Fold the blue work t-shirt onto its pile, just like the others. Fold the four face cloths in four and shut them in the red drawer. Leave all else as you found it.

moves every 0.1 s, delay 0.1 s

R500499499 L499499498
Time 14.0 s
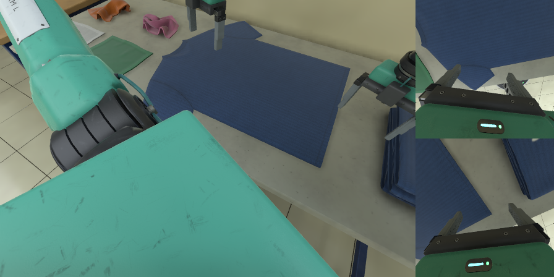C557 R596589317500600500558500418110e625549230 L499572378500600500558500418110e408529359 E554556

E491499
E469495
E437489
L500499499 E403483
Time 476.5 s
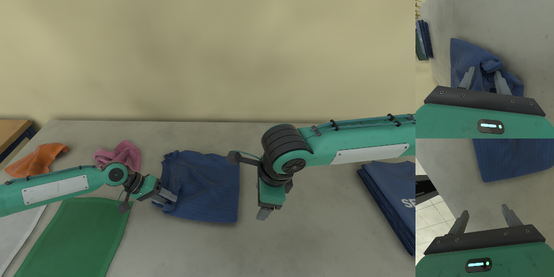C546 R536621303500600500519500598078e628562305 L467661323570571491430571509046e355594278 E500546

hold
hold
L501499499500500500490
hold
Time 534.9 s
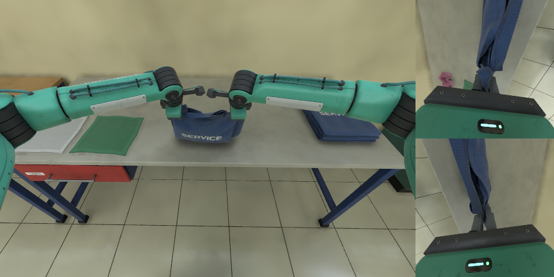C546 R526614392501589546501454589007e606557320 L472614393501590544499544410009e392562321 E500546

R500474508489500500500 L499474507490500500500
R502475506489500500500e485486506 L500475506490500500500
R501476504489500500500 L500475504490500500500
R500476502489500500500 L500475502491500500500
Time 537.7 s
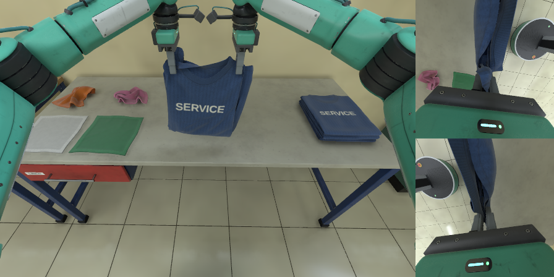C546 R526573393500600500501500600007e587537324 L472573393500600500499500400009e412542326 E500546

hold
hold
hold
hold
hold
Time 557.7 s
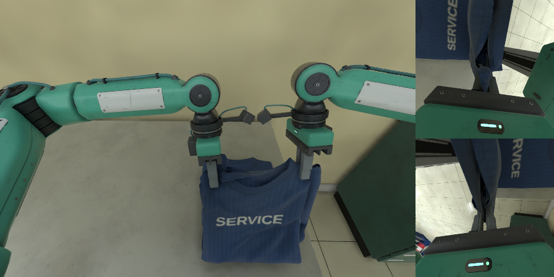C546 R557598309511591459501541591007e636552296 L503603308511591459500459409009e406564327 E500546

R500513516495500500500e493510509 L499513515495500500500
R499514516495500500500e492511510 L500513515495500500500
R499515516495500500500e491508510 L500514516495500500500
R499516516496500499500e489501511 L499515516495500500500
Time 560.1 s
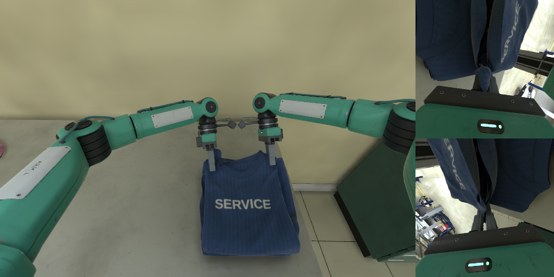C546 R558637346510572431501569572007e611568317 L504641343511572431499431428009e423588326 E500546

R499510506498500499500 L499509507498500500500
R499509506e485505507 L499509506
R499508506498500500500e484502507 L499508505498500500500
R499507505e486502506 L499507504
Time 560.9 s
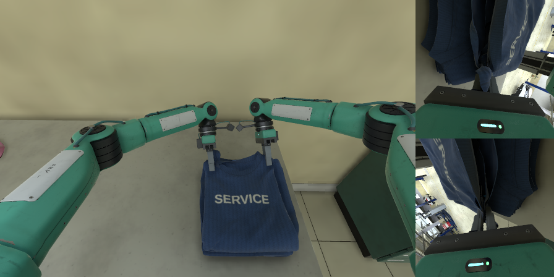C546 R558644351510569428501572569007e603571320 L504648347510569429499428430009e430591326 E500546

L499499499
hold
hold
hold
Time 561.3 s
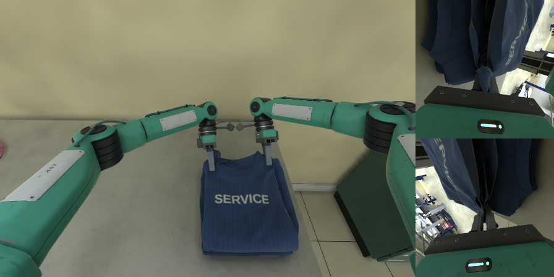C546 R558644351510569428501572569007e603571320 L504648347510569428499428431009e430591326 E500546

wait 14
R499502500499500500500 L499500500499500500500
R498504501498500500500 L499501502498500500500
R497505502497500500500 L498502502497500500500
R498505502497500500500 L498502502497500500500
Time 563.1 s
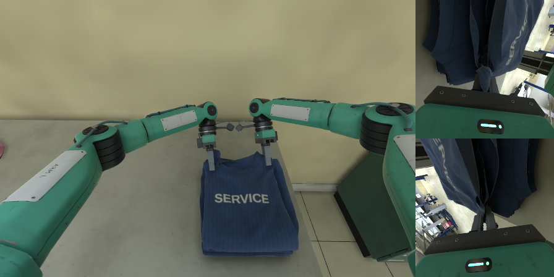C546 R557645352510567427501574568007e601573321 L504648348510567427499426432009e432592326 E500546

R498506502 L498502502498500500500
R498505502498500500500 L498501502498500500500
R498505502497500500500 L498501502498500500500
R498505501 L498502502497500500500
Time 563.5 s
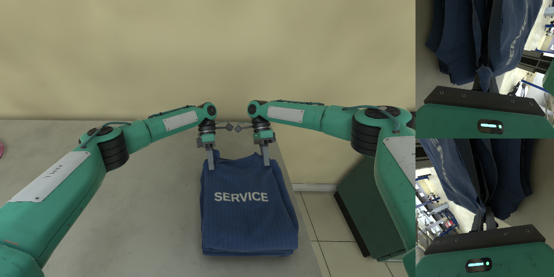C546 R557648353510565424501576565007e597576322 L503649350510565425499424435009e434593326 E500546

R498503500
hold
hold
hold
hold
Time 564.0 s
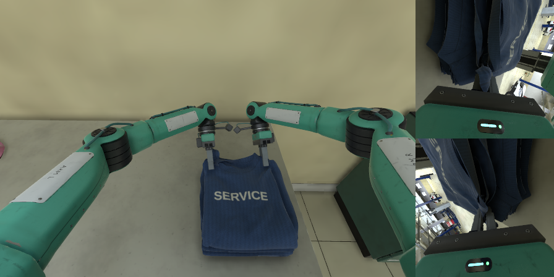C546 R556649353510564424501576564007e596577322 L503650350510564424499423436009e436593326 E500546

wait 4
R499498498499500499500 L499498498500500500508
R500497496499500499506e496496502 L499497496500500500510
R500497496500500500500e497493502 L499497496500500500503
R500496496500500500507e499498501 L499496496
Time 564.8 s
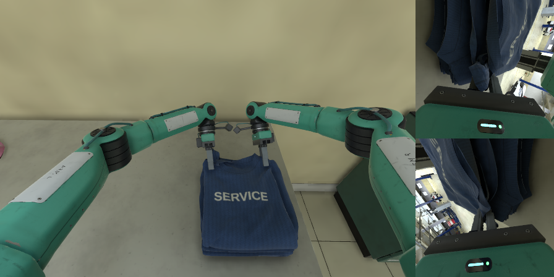C546 R556649353510563423501577564013e596576322 L503649350510564424499423436019e435593326 E500546

R499496497e498501501 L499496496500500500507e501496501
R499497497500500500507 L499497497500500500514
L499497499
R500498499 L499498499
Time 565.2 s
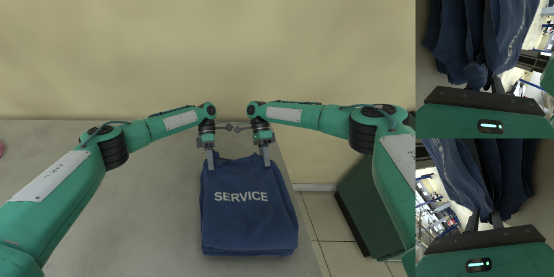C546 R556647352510563423501577564027e597574322 L503648349510564423499423436028e434592326 E500546

R500497501 L499498501
R499497503 L499497503
R499498506 L499498505
R499498508 L499498508
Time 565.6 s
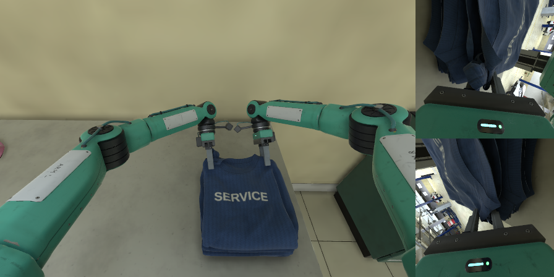C546 R556647353510563423501577564027e596574323 L503648350510564423499423436028e435591326 E500546

R500498511 L499499511
R499498512500500500503 L500498512501500500503
R499499512 L500498512
R499498510 L499498511
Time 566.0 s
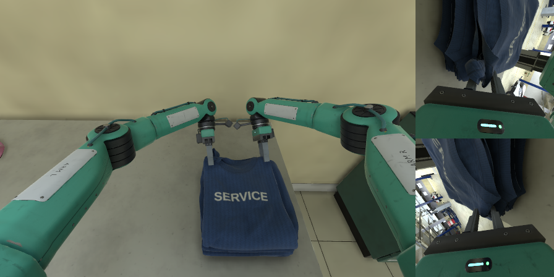C546 R557647358510563423501577564030e591576324 L503647355510564424499423436031e441590326 E500546

R499497510503500501500 L499498510502501501497
R500497510505502501500 L499497510505502502500
R500496510506502502500 L499496510507503503500
R500496510506502503500 L499495511507503503500
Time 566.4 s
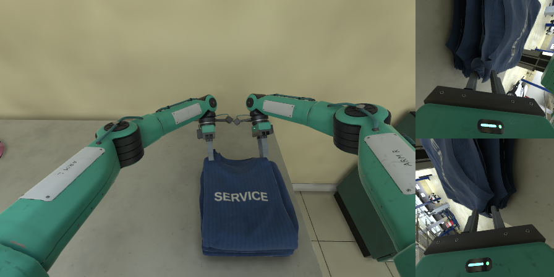C546 R557646363508567426501574567030e590575324 L503647360508567426500426433028e446587327 E500546

R499495510507503503500 L499495511506503503500
R500495509507503502500e501494501 L499495511506502503500
R499494508506503502500e500493501 L499494509506503503500
R499493507506502503500 L499493508507503502503
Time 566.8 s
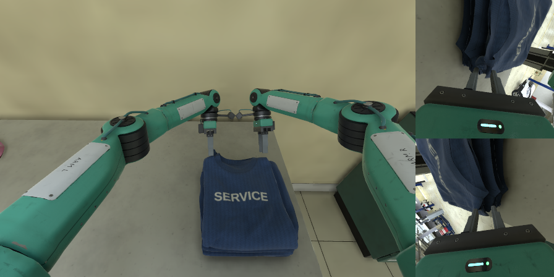C546 R557645367503573431501569573030e591573324 L503645365503573432500432427028e450585327 E500546

R499492506507501502500 L499492507508502501500
R499490506509500500500 L499490507509500500500
R499489505509500500500 L498489506509500500500
R499487504509500500500 L498487505509500500500e490487504
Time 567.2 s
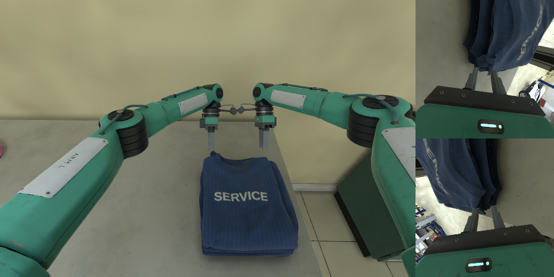C546 R557641371500580441501559580030e596567323 L503642369500581441499441419031e446579329 E500546

R499485504509500500500 L499485504509500500500e489485504
R499483503509500500500 L499483504509500500500
R499481503509500500500 L499482504509499500500
R499482502509500500500 L499482503508499500500
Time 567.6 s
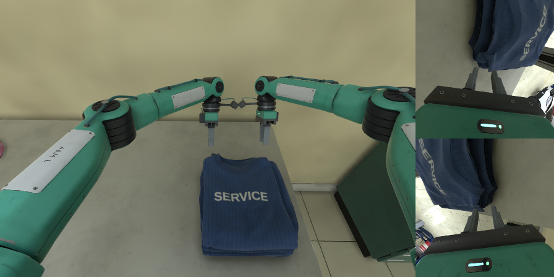C546 R557635373500587451501549587030e602561321 L503636372499588452499452412031e440573330 E500546

R499488501 L499488501505500500500
hold
hold
hold
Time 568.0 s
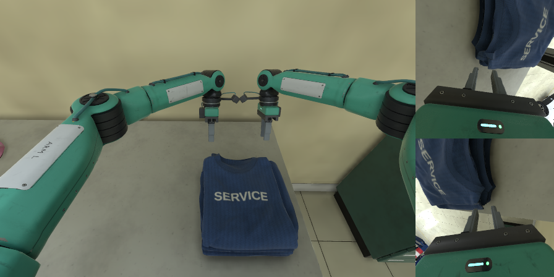C546 R557631374500590457501543590030e604559320 L503632373499591458500458409031e438571331 E500546

hold
hold
L498498498
R500499498
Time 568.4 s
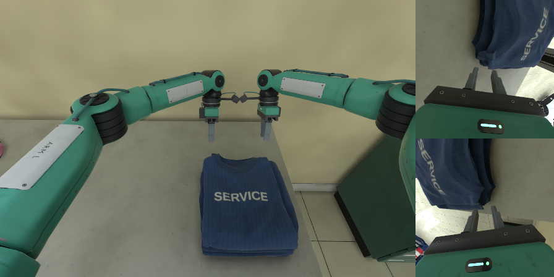C546 R557632373500590457501543590030e604559320 L503632373499591458500458409031e438571330 E500546

hold
R499499498
hold
hold
R500489493504500500507 L497490492504500499506
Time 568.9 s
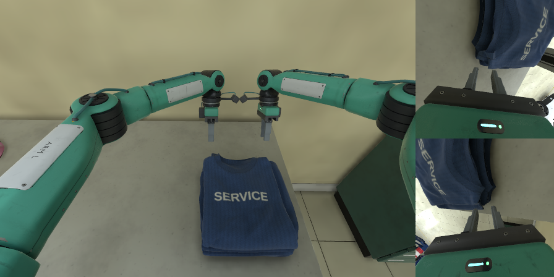C546 R557632373500590457501543590030e605559320 L503632373499591458500458409031e437571330 E500546

R502480487508500500514e520481489 L496480486508500499514
R502474483510500501500 L495474482510500500500
R502476481510500501508 L496476481509500500521e477482499
R503479481509500500500 L496478481509500500500
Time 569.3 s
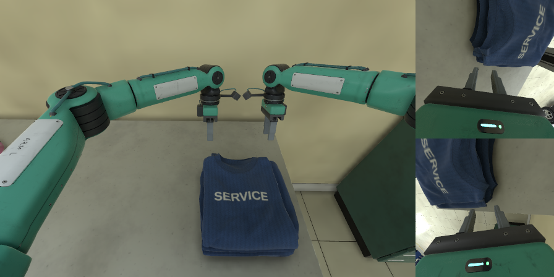C546 R558623367500595469500531595052e616551314 L502623367500595469499469405034e426564331 E500546

R504481481509500500507 L496481480509500500526
R504482480509500500500 L495483479509500499500
R505483478509501501508 L495483478508500499504
R505484476507500500500 L495484477507500500500
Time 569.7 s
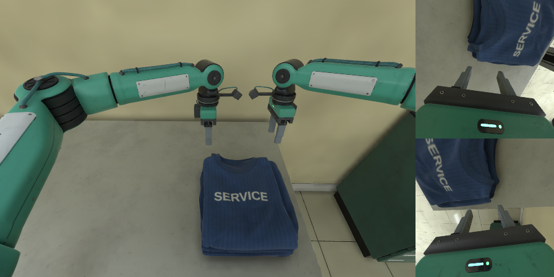C546 R560616359500598482501518598067e626546305 L500616358500598482499482402064e416559329 E500546

R506486475505500500508 L495486475505500500504
R506487475505500500500 L495487475504500500500
R507488473505500500508 L494488474504500500504e487490496
R508487471504500500500 L495488471504500500500e489488496
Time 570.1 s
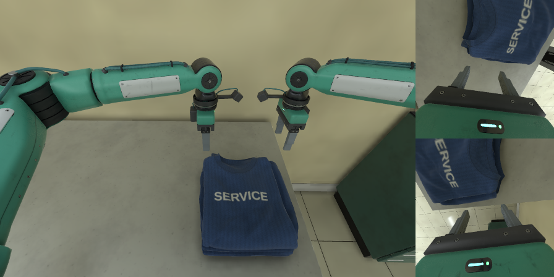C546 R562612350500599489501511599083e632544299 L498612350500599489499489401072e411556328 E500546

R509488469504500500508 L494489470505500500504
R509490467504500500500e519498476 L494490469505500500500
R509491467504500500508e520498474 L494491469504500500504
R510492466504500500500e519500473 L494492467504500500500
